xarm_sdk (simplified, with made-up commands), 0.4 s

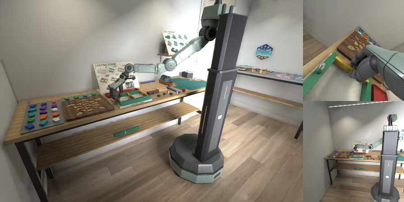R 278 759 46, 3 3 -100, -7 100 3, 5, tips 19 41 148, 30 66 150, 8 65 150, -14 52 68. Base. Camera -779 1112 488, 77 -50 -39, -54 -84 1
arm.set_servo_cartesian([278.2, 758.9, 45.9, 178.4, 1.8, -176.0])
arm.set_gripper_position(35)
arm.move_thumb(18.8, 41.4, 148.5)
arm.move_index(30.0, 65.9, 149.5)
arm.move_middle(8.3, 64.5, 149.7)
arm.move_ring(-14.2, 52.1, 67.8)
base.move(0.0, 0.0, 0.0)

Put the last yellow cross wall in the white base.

arm.set_servo_cartesian([278.7, 758.8, 41.0, 178.3, 1.9, -176.1])
arm.set_gripper_position(0)
arm.move_thumb(18.6, 54.6, 144.5)
arm.move_index(29.5, 61.4, 147.9)
arm.move_middle(7.2, 55.6, 145.1)
arm.move_ring(-14.3, 52.1, 67.8)
